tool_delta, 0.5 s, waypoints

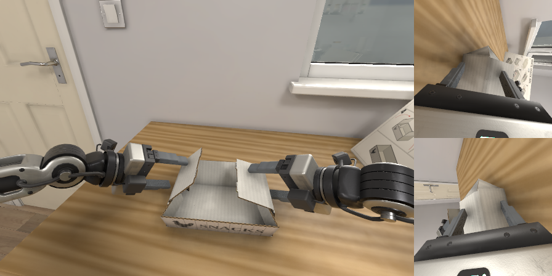R 129 298 336, -60 49 63, 59 80 -7, 76. L -80 295 363, 77 45 45, 53 -84 -7, 79. Base. Camera 1143, 0 48 88, 100 0 0

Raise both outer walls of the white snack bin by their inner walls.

R497514504481499487497 L533519445531492493525 B500500500
